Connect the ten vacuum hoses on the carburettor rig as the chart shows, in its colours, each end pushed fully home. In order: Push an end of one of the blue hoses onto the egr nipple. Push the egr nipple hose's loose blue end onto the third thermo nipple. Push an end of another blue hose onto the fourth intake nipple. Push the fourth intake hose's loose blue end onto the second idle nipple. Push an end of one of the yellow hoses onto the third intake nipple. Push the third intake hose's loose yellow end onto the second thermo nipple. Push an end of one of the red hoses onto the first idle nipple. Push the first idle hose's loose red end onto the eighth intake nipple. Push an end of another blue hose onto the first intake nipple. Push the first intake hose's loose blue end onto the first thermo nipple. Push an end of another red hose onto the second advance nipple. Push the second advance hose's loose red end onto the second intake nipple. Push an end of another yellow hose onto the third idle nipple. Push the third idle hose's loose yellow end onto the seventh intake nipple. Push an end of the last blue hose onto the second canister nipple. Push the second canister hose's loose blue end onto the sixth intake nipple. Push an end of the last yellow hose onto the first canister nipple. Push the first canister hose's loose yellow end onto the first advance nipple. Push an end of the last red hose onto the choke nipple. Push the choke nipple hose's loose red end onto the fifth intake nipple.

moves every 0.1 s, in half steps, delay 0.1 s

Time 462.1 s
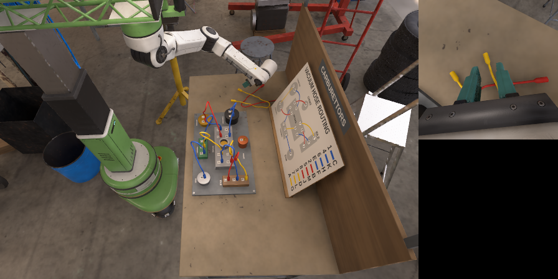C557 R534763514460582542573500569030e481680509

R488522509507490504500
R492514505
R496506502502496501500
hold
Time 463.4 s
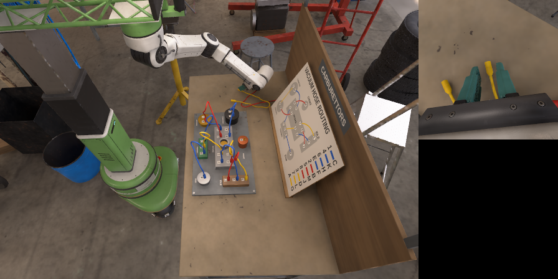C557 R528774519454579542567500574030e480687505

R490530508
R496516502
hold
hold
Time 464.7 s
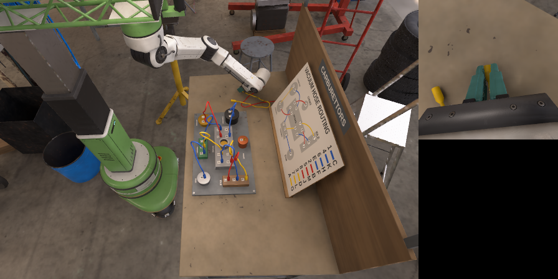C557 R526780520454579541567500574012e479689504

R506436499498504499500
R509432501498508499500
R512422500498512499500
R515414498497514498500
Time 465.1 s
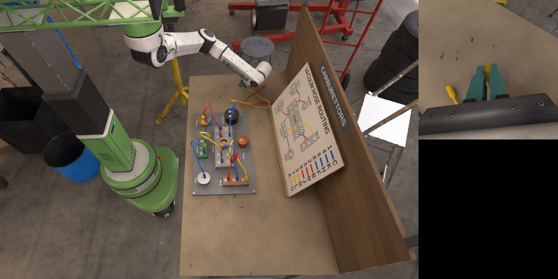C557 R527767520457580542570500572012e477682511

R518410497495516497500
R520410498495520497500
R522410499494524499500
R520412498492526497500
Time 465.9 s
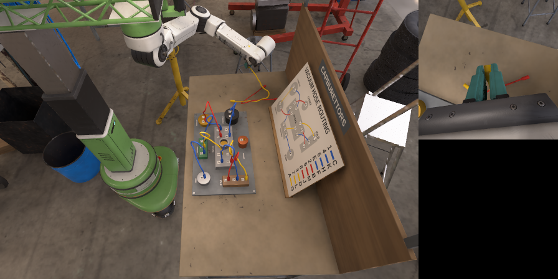C557 R535731520475585546589501545012e472660522

R512428500487532499500e469490516
R509432501487534499500e467498515
R509432501487534499500e467492515
R507434500487534499500e472502511
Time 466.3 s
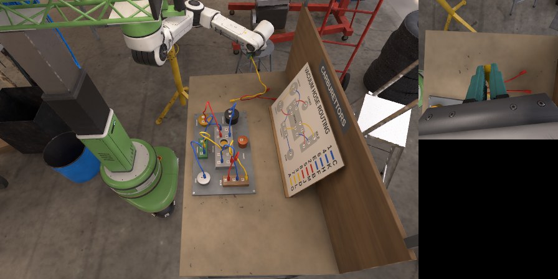C557 R537714520488590542598504519012e464655527

R506432501487534499500e473506509
R507434500487534499500e479500508
R507432500487534499500e481494507
R506436499487532499500e488498504
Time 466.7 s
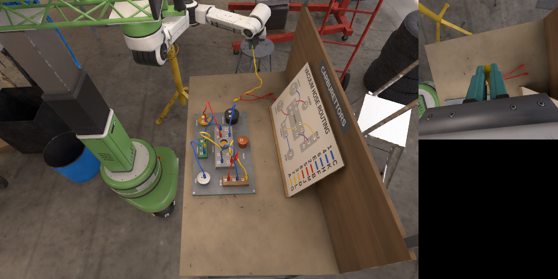C557 R539701520498593536600503497012e460656528

R504442500488530500500e491496504
R506452499491524499500
R506460499491520499500e496492502
R503468499493516500500e500502500
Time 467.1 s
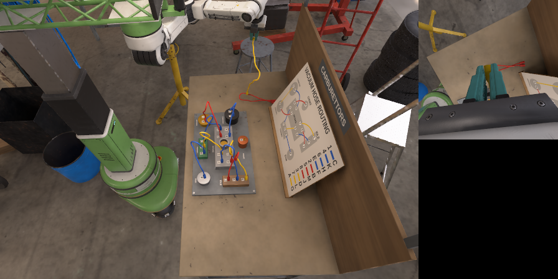C557 R540689520505596527597502475012e458654529

R500478500496512500500
R501486498498508499500
hold
hold
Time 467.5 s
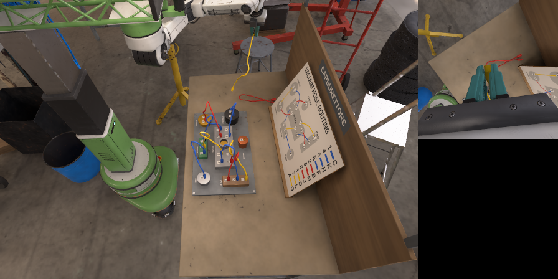C557 R541684520508597523594500466012e457654529

hold
hold
R500498500
hold
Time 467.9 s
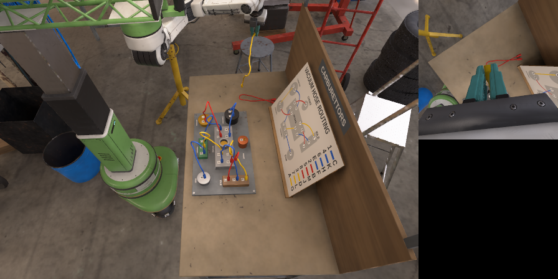C557 R541684519509597523594500466012e457654529

hold
hold
hold
hold
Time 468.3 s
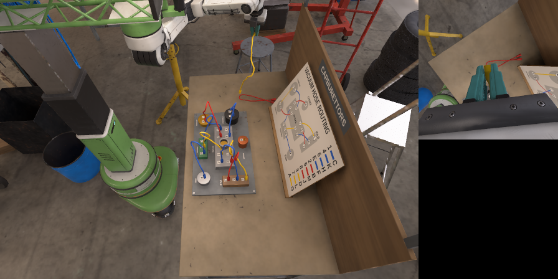C557 R541684520508597523594500466012e458654529

hold
hold
hold
hold
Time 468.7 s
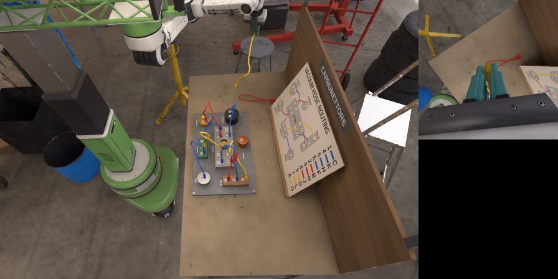C557 R541684520508597523594500466012e458654529

hold
hold
hold
hold
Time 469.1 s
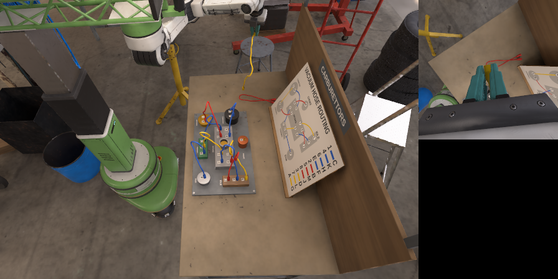C557 R541684520508597523594500466012e458654529

hold
hold
hold
hold
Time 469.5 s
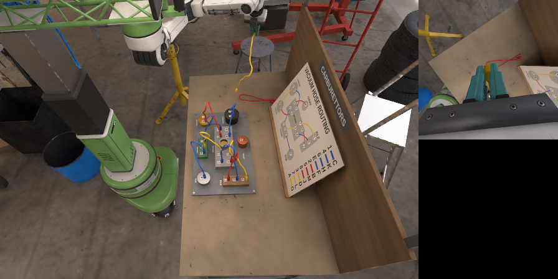C557 R541684520508597523594500466012e458654529

hold
hold
hold
hold
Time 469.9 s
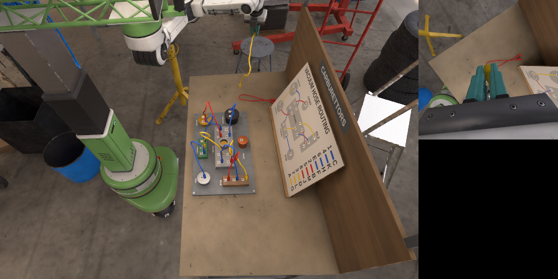C557 R541684520508597523594500466012e458654529

hold
hold
hold
hold
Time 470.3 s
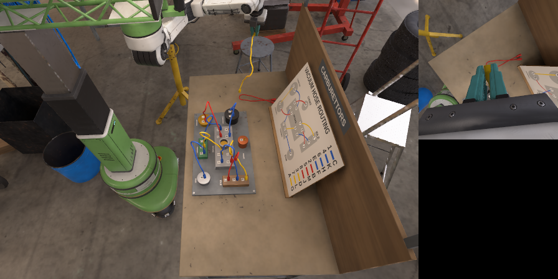C557 R541684520508597523594500466012e458654529

hold
hold
hold
hold
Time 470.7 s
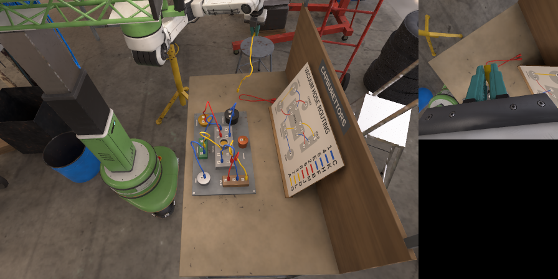C557 R541684520508597523594500466012e458654529

hold
hold
hold
hold
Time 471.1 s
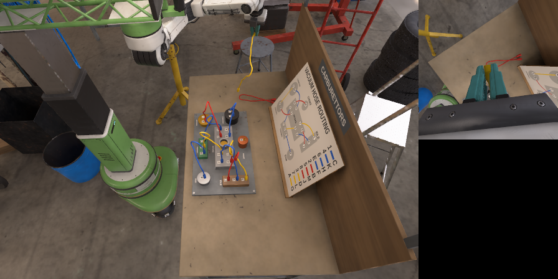C557 R541684520508597523594500466012e458654529

hold
hold
hold
hold
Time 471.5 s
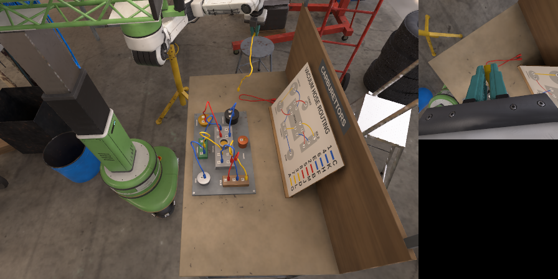C557 R541684520508597523594500466012e458654529

hold
hold
hold
hold
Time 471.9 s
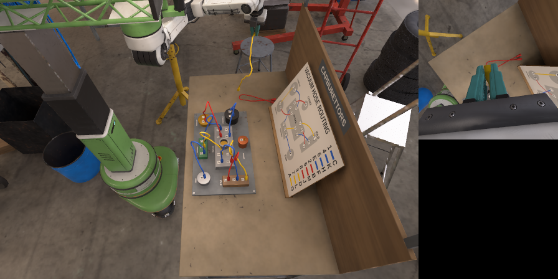C557 R541684520508597523594500466012e458654529

hold
hold
R488512485495510504500
R476524474491522506500e481506504
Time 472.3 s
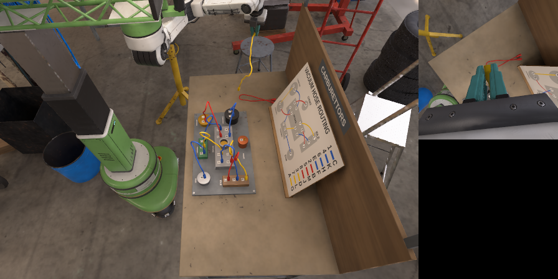C557 R541684519508597523594500465012e458654529

R472528469491526506500e474500507
R471528468493528507500e474496507
R468534464490530508500e475504506
R464536459490534508500e472500506
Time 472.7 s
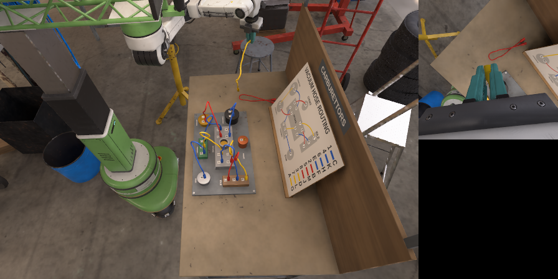C557 R535690512507598516585503447012e453654531

R463538458489536510500e475496506
R463538458489536510500e475496506
R464538456489534510500e478498505
R463538458489534510500e481498504
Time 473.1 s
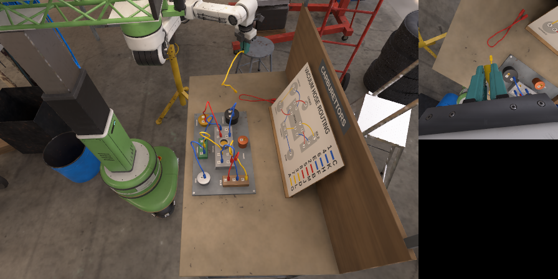C557 R527699504503600507568503427012e447654532

R465540457488532511500e489498503
R468544457488530516500e503502499
R471546456488526519500e518510494
R472548454486524522500
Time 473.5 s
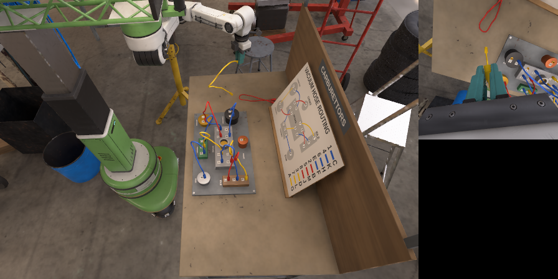C557 R520708495494600499549502413012e445654532

R475550454487520525500e534514491
R479552454488518528500e544502490
R484554454488514530500e556500486
R485556455487512532500e562510480
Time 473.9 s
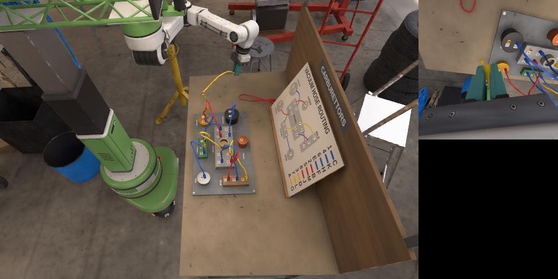C557 R515719485475597492536502407012e452657530

R487556457486510534500e561528474
R488556455488508535500e566522470
R491558457488506535500e573510466
R494556461489506533500
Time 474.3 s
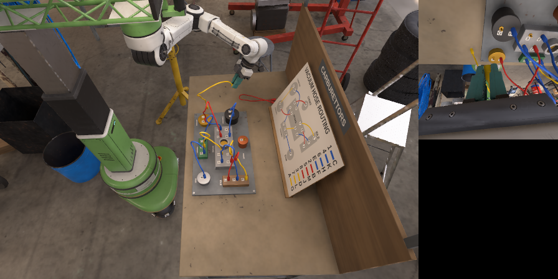C557 R512731475451586486529501404012e465660525

R496556465490504531500e562532456
R497556467491504530500e565526453
R501554472493502526500e557526453
R502552478493500522500
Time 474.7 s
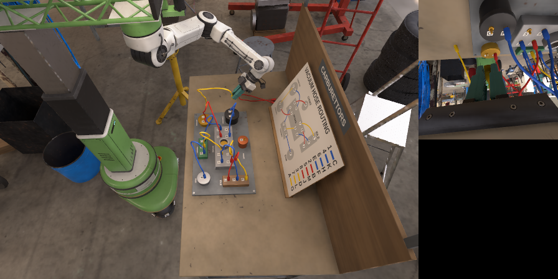C557 R511743468432571482526500403012e480665516

R501548484495500516500
R501542487497500512500
R501532491499500509500
R500526496500500504500
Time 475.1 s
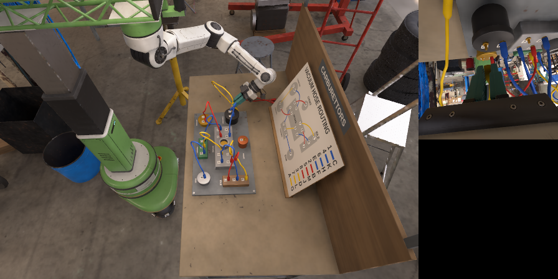C557 R512753465424562479526500404012e487673507

R500520500
R500514500
R500506500
R500502500
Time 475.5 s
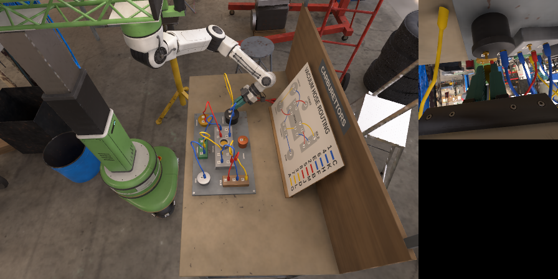C557 R512757465424561479526500404012e489676505

hold
hold
hold
hold
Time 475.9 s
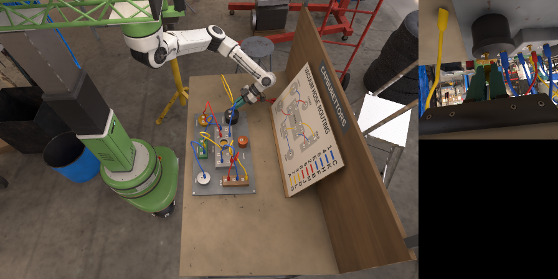C557 R512757465424561479526500404012e489676504

hold
R501506498
R503512499501500498500
R503514499
